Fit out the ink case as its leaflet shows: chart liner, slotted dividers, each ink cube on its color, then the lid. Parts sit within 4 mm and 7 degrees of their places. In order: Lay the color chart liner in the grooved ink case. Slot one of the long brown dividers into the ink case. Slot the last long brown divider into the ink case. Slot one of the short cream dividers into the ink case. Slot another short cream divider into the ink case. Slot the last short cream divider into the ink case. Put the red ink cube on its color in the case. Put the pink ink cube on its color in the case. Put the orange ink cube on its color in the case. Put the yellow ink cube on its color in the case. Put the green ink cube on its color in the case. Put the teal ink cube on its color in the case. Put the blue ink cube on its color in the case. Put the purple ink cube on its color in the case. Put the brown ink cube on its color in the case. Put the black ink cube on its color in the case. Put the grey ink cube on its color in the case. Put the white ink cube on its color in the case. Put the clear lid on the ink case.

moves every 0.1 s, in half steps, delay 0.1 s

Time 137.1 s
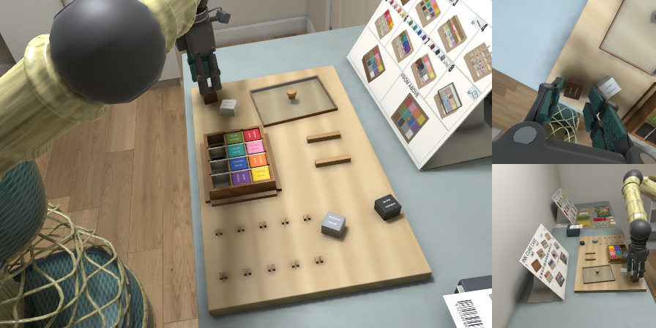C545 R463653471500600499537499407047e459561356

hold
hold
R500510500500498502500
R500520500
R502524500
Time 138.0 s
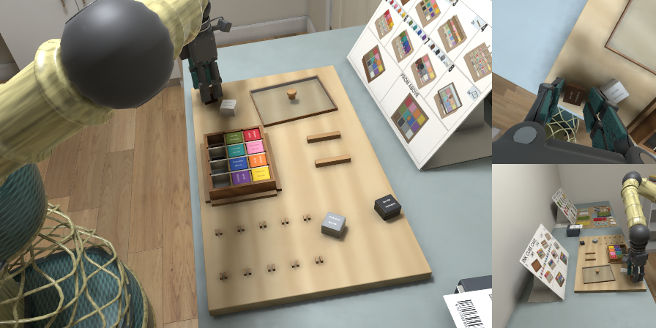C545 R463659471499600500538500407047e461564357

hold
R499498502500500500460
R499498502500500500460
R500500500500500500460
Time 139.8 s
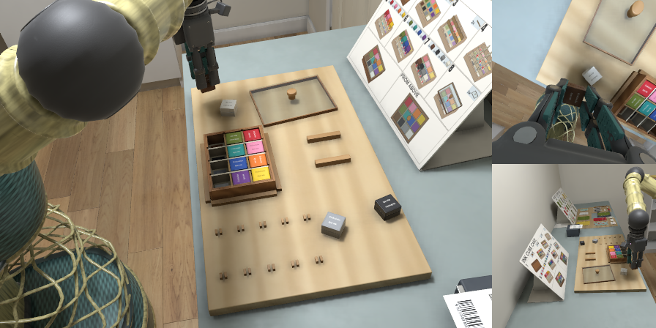C545 R465644461500600500534500406032e455558344

R515496406498514500500
R513506409498512500500
R514514412498512500500
R511520425500514500500
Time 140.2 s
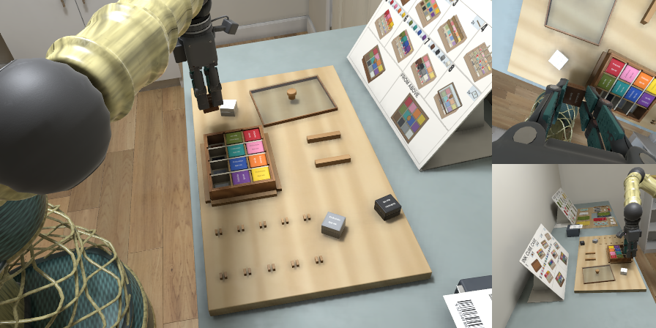C545 R468643440499600500525500403032e450562324

R509526440500514500500
R506524464498510500500
R502520483498508500500
R501510496
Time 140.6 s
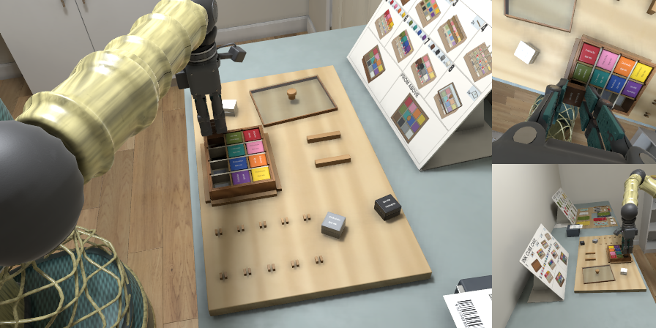C545 R470648427499600500516500401032e446566312

R500504498
hold
hold
hold
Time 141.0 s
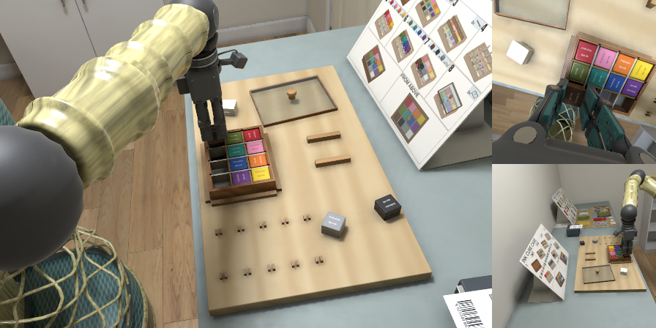C545 R470650426499600500514500401032e446566311

R500502502
R500506502
R500508502
R498508500
R498508500
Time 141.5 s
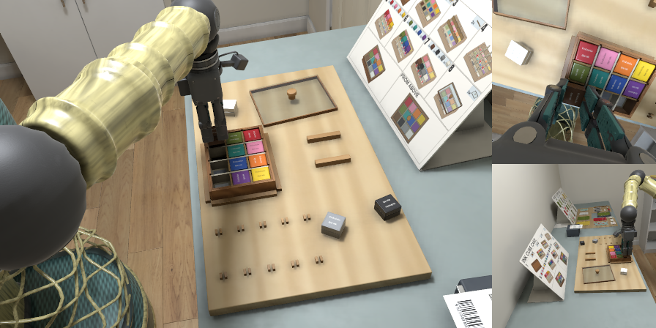C545 R470651426499600500514500401032e446567312

R500508500
R500510500
R500510500
R500508502
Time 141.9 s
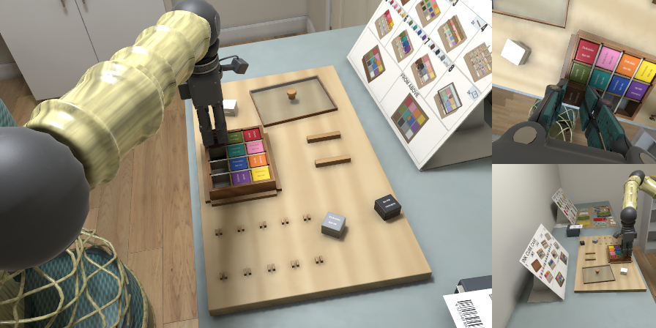C545 R470653426499600500514500401032e447567312

R499508502
R498508500
R498510500
R500508500500502500510
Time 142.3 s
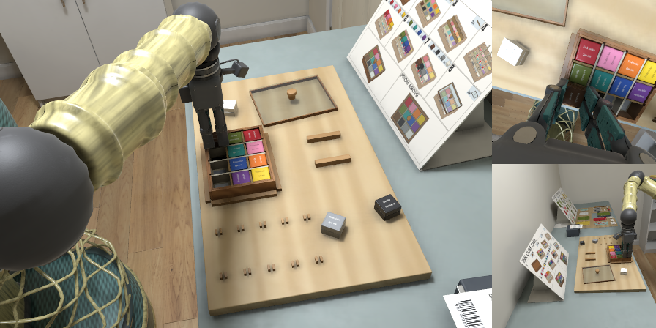C545 R470655426499600500514500401032e447568312

Re503506497
hold
hold
hold
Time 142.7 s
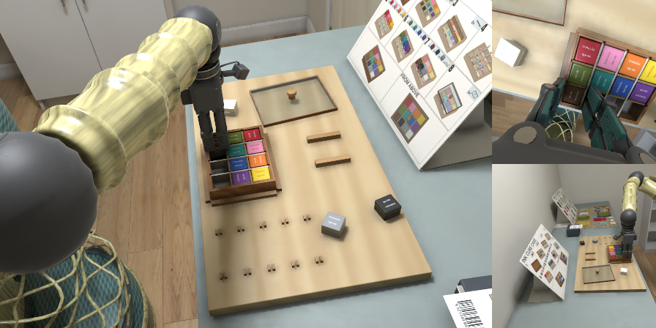C545 R470656426499600500513500401043e448569312

hold
R499490502
R504482499500498500503
R523474486
R548468470500496500500
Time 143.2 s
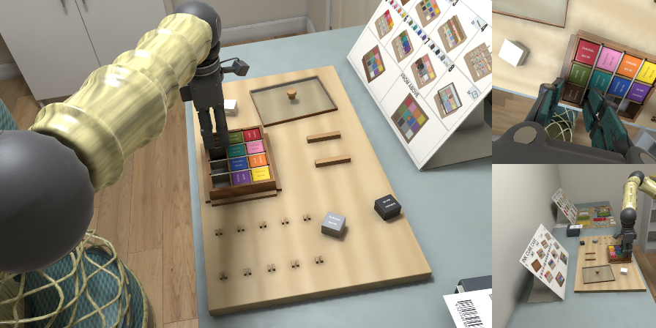C545 R471653426499600500514500401045e447568312

R572470456500494500500
R587478449500492498500
R592486445500492498500
R593490443500492500500
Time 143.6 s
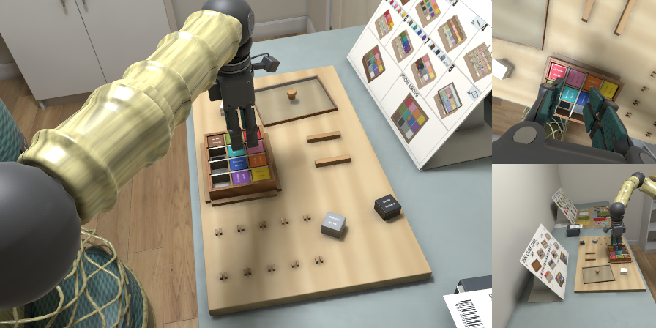C545 R487648416500600500518500402046e445571306

R595494443500490500500e504528481
R595496443498490499500e505526486
R595500443498492499500
R594502445500492498500
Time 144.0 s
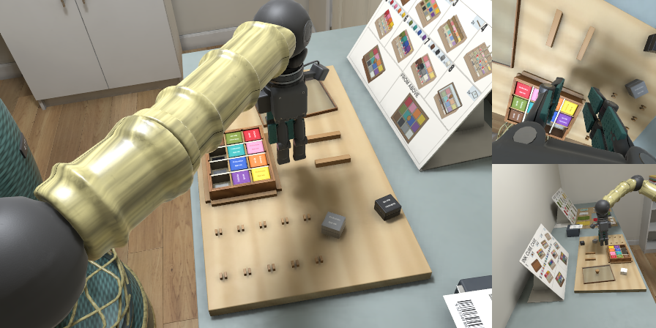C545 R508646403499600500525500403046e445577301

R594504445500492498500
R593506443498492499500
R593510443497492497500
R592514445499492496500
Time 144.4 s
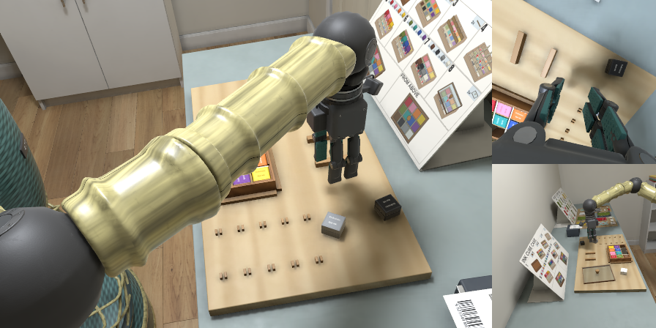C545 R528647391498600500531500405046e448580302

R583520452500490498500
R571524461500490498500
R549524474
R525518486500496498500
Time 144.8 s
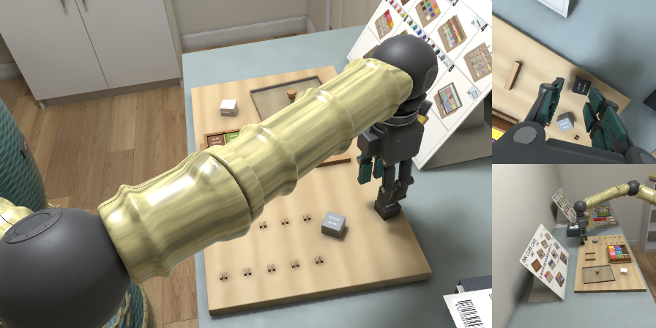C545 R545652380499600500537501407046e452585304

R511510493498496499500
R504504499
R499502502500500498500
hold
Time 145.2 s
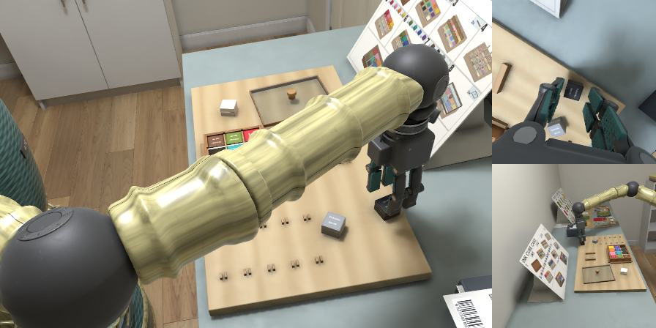C545 R547654379499600499539500408046e453586306

hold
R500498502
hold
hold
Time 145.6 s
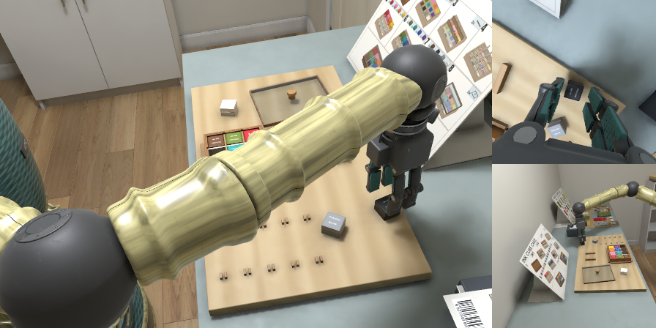C545 R547654379500600500539500408046e453586305

hold
hold
R499498502
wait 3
R500508500
R498518500500498500500
R498522500
R500518500
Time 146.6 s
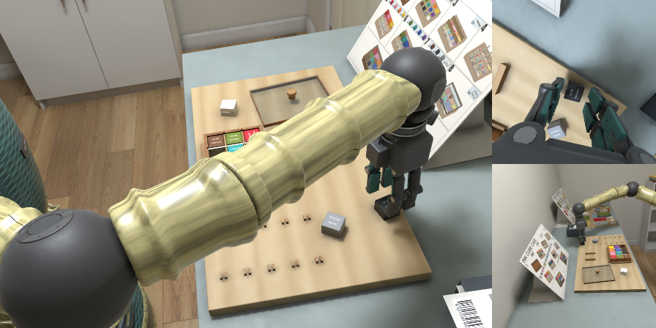C545 R547656379500600500539500408046e453587305

R500512500
R499508502
hold
hold
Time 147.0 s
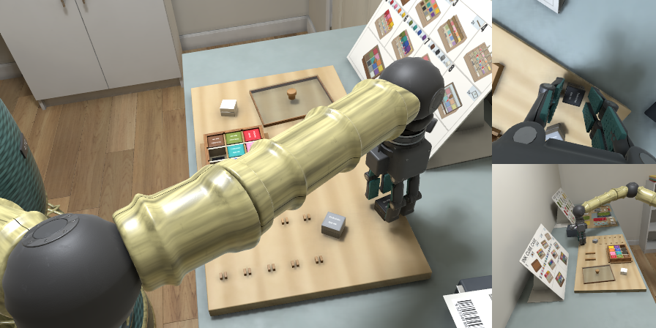C545 R547659379500600500540500408046e453588305

R498498500500500500460
R498498500500500500460
R500498500500500500460
hold
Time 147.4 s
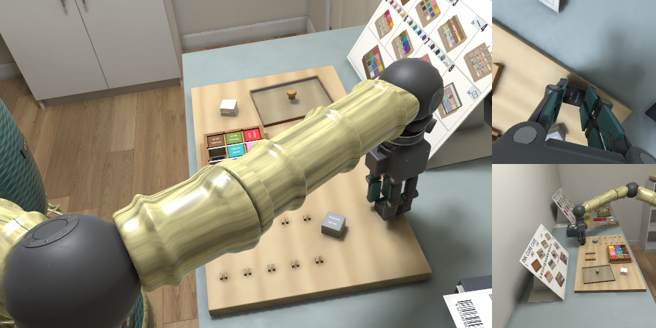C545 R547659379500600500540500408033e453588305

hold
hold
R499488502
R499474502
R498458500
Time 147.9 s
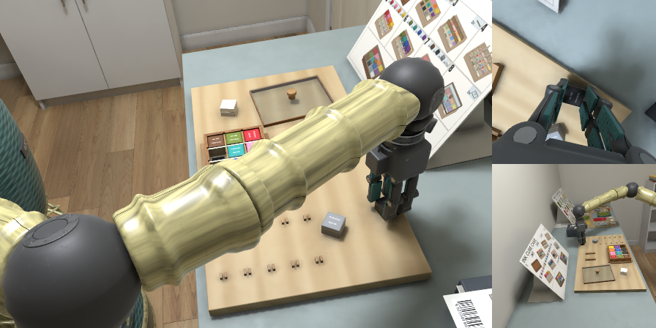C545 R547658379500600500540500408032e453588305

R493450504
R467450516498502500500
R437454531498504500500e479480482
R419464540500506500500
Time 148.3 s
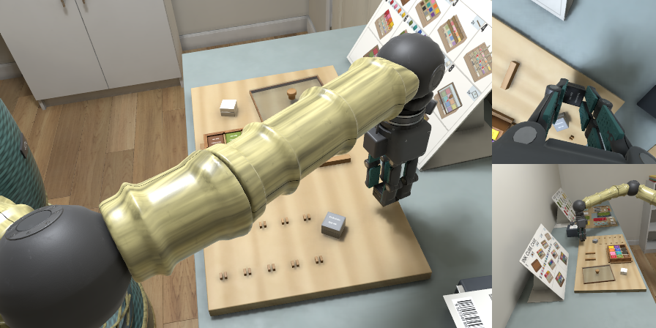C545 R544649380500600499539500408032e451584305

R412476543500508500500
R408486546500508502500
R408490546500510502500
R408492546500510502500
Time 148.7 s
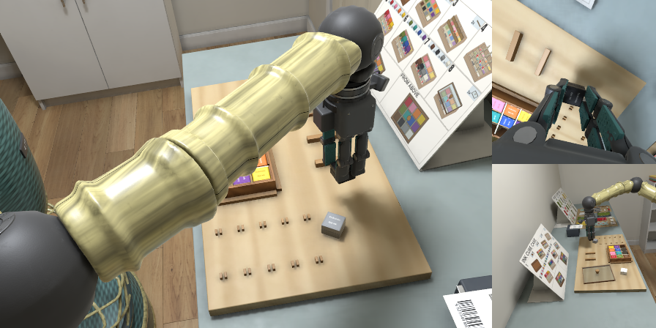C545 R526643390501600499534499406032e446580300

R406496547500508502500
R406498547500508502500
R408502546500508502500
R407504549500510502500e494490501
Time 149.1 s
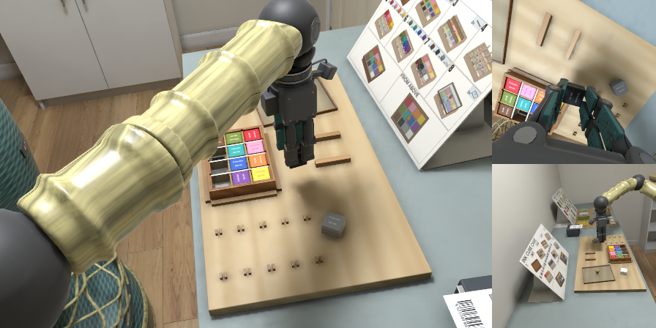C545 R506642399501600499527499404032e442576298

R407506549500510502500
R408510546500508502500
R410514544500508502500
R421518539500508502500
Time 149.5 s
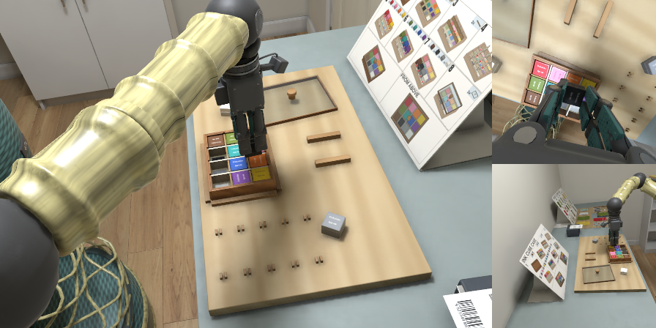C545 R486643409501600499521499402032e441572299

R434522534502508501500
R456520523502508501500
R474518512500506502500
R489510507
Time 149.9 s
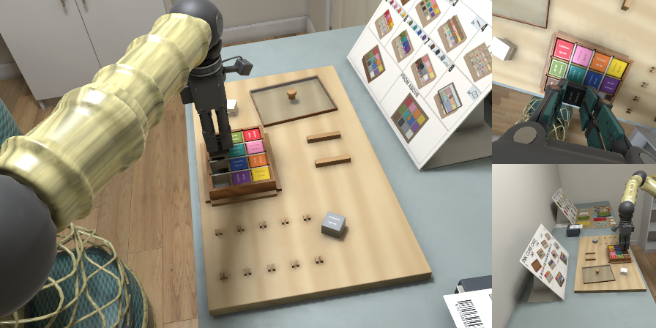C545 R472648416501600499515499401032e442569302

R497506503
hold
hold
hold
